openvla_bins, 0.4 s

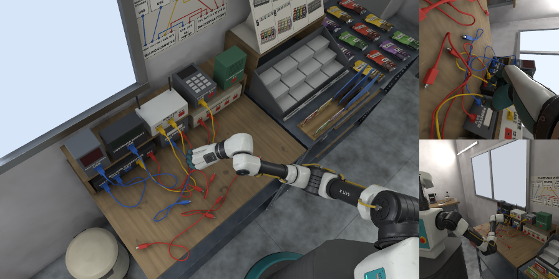R -62 66 1160, -49 -12 86, -76 54 -35, 17, tips 15 25 124, 15 69 125, 7 44 74, -10 40 66, -22 39 60. Base. Camera 1967, 5 -50 -86

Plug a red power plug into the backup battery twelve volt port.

112 118 145 128 127 125 42 128 128 128 128 128 128 128 128 128 128 128 128 128 128 128 128 128 128
